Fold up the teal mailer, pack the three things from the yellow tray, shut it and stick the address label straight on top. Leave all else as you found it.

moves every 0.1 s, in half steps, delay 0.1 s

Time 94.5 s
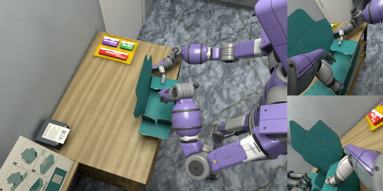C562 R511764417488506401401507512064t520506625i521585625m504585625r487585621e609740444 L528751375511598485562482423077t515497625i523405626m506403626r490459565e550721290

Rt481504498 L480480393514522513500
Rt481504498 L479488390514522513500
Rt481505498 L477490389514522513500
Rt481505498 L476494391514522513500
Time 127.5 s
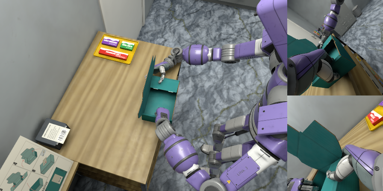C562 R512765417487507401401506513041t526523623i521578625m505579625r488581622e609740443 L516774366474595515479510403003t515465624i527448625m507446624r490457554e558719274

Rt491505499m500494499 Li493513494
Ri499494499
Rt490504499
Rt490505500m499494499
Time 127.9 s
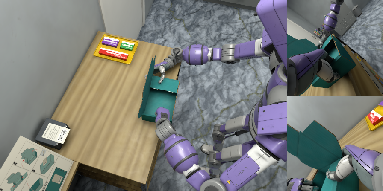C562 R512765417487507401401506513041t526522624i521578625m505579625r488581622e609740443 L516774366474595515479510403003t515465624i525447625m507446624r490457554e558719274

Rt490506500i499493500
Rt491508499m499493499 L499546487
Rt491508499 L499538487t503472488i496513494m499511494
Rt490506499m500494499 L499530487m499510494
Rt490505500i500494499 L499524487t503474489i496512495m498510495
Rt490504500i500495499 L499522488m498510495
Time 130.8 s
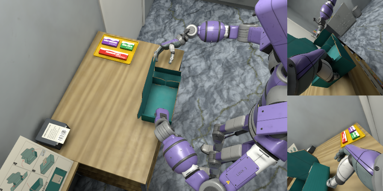C562 R523760449469537412410519540070t515504624i521589625m504589625r488590622e632727467 L515773365476596514479509403004t514465624i523446626m506445625r490457554e558719274

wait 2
Ri500501500
Rt500496500i501505500m500503500r500493499
Rt500491500i502507501m501508500r500474491
Rt500487499i502513499m502513500r501456469
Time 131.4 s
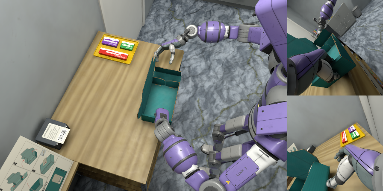C562 R523760449469537412410520540079t515500624i522594626m504593625r488579619e632728467 L515773365476596514479509403004t514465624i523446626m506445625r490457554e558719274

Rt500488499i502508500m502513500r502462454
Ri501507499m501509500r502480458
hold
Rr501499491 Lt502476490i498511495
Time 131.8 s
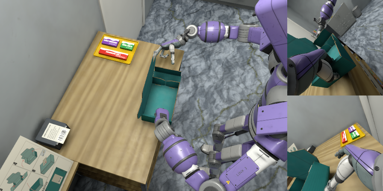C562 R523760449469537412410520540096t515488623i524604625m506606626r490540568e632728467 L515773365476596514479509403004t514465624i523446626m506445625r490457554e558719274

hold
R504504500508492508500t500510502i500495501m500495500
R514506498522480520500t500515502i500489501m500489500
R521508496532472532500t500514501i500490500m500489500 L502516496
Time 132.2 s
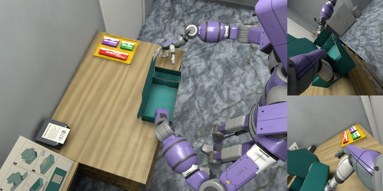C562 R525761449473543414406507533082t515500625i523594627m506598626r490540566e632729466 L515773365476596514479509403004t514465624i523446625m506445625r490457554e558719274

R524508495535468535500t500510500m500489500
R523508497537466536500t500509500i500493499m500489500
R521506496537466536500t500510500i500490500m500488500
R521504498537468536500t500508500i500489500m500489500
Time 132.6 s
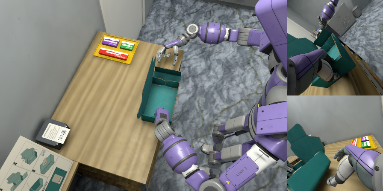C562 R531763449480559421403477508057t515512625i523584626m506584626r490540566e632732463 L515773365476596514479509403004t514465624i523446625m506445625r490457554e558719274

R519504497535468535500t500502500i500496500m500495500
R517502497536468533500t500502500i500496500m500496500
R515502496537466536500t500499500i500499500m500499500r500500499
R513502495537466536500t500500499m500499499r500500498 Li498510496
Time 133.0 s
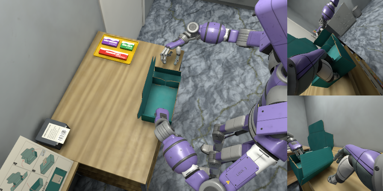C562 R534764448480572434414455477051t515513625i523580626m506579626r490540566e632733462 L515773365476596514479509403004t514465624i523446625m506445625r490457554e558719274

R511502496535468535500i500499500m500499500r499500500
R511502496537468536500t500502500m500498500r500500499
R509502495537468534500t500502500m501500500r500500501e495494507
R508502492537466536500e494492508
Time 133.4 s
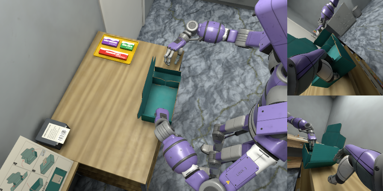C562 R536764448474581447432446450049t515515624i523579626m506578625r490540565e630732462 L515773365476596514479509403004t514465624i524446625m506445625r490457554e558719274

R508502492535466535500
R507500490535468535500
R507500490536468533500
R503498479530474526500
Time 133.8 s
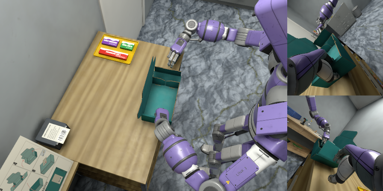C562 R538764447464585461461448424048t515515624i523579626m507579625r490540566e630732463 L515773365476596514479509403004t514465624i524446625m506445625r490457554e558719274

R494492464518482513500
R487488455508492501500
R484488451506494496500
R484488451506494496500
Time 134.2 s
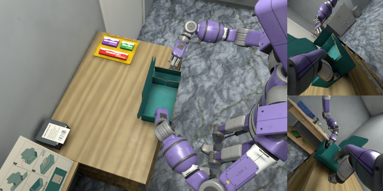C562 R536762438464587467471455415048t515515624i523578626m507579625r490540566e629732463 L515773365476596514479509403004t514465624i524446625m506445625r490457554e558719274

R483486449508494497500
R483488449509496495500 L501514494
R483490449511494494500
R482494451513494495500
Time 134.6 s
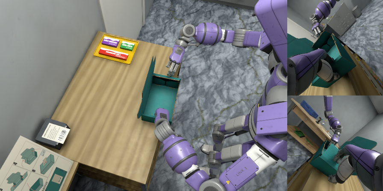C562 R533760429467590471473461412048t515515624i523578626m507579625r490540566e624732462 L515773365476596514479509403004t514465624i524446626m506445625r490457554e558719274

R483498449516494494500i501501499
R485508450514496493500
R487520455511498494500
R488528462512500497500 L502516496
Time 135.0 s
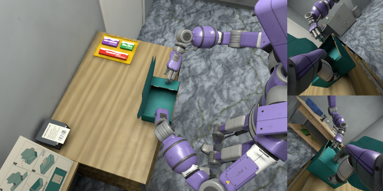C562 R530762418472594480474472408048t515516624i524578625m507579625r490540566e619732460 L515773365476596514479509403004t514465624i524446626m506445625r490457554e558719274

R490530474517502501500
R493528486524504504500
R496528489530506502500i500500501
R497526492530508500500 Li498509497
